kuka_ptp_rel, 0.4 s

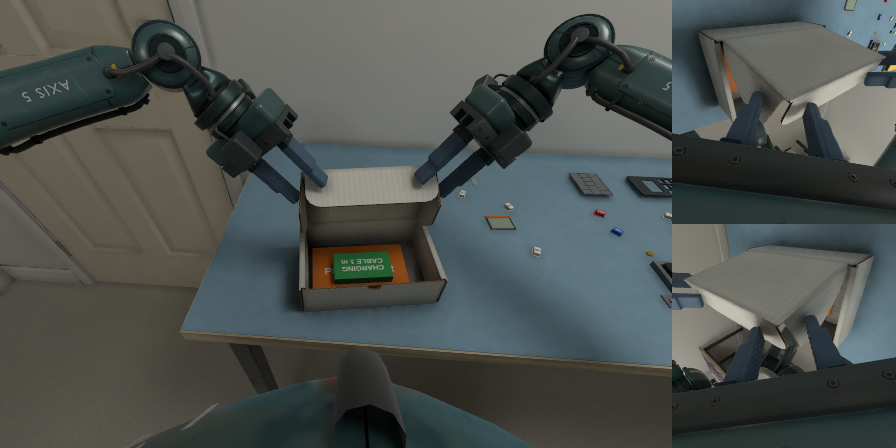R joints 84 43 -76 87 -57 82 21, 472 -109 180, -22 63 -74, 29 -68 -67, 45. L joints 89 48 -83 104 -63 65 47, 446 74 182, -4 -65 -76, -8 -76 65, 44. Torso joints 329. Base. Head 4 46. Camera 109 6 458, 69 5 -72, 7 -100 0

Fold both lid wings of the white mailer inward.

R: PTP_REL {A1 -1.15, A2 -0.88, A3 0.83, A4 -2.41, A5 2.19, A6 1.91, A7 -3.82}
R: GRIP(41.2)
L: PTP_REL {A1 -3.66, A2 -0.09, A3 2.55, A4 -2.79, A5 5.14, A6 0.88, A7 -9.01}
L: GRIP(41.0)
